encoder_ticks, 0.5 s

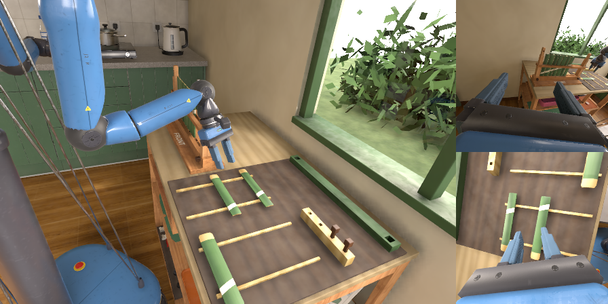R joints 29 -12 118 -24 -95 -102, 311 -443 133, -5 -43 -90, -93 34 -11, 38. L joints 50 25 71 83 -107 94, 527 419 294, 54 -83 -14, -84 -55 0, 94. Torso joints 779. Base. Camera -319 -737 589, 78 35 -52, 45 -89 7
2373,1909,3395,1777,964,891,38,2615,2334,2853,2995,826,3114,94,779,0,0,2048

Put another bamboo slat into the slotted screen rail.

2612,2121,3113,1949,956,827,38,2615,2333,2854,2995,825,3114,94,779,0,0,2048
